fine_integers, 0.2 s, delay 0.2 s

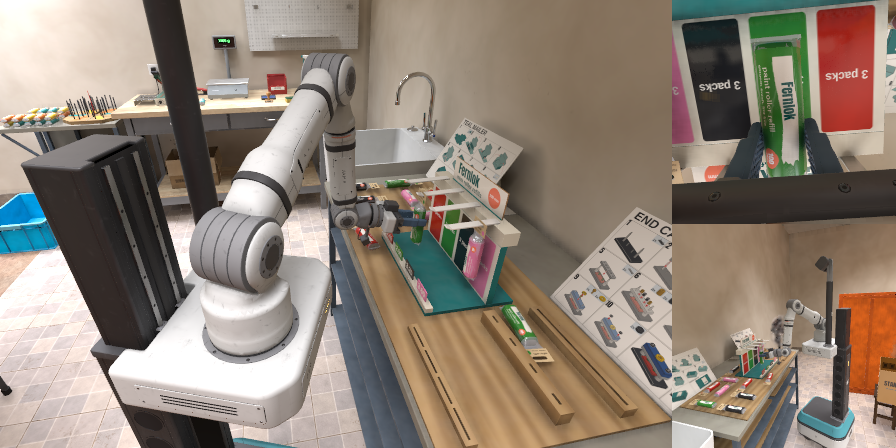R 361 517 967, 92 35 -18, -36 93 0, 36. Base. Camera 289 -429 1491, -15 85 -51, 98 18 -1
36065,51681,96683,-3185,17302,2636,3616,0,0,0

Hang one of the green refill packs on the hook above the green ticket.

40417,53317,96801,-3186,17303,2647,3319,-8,2,-1
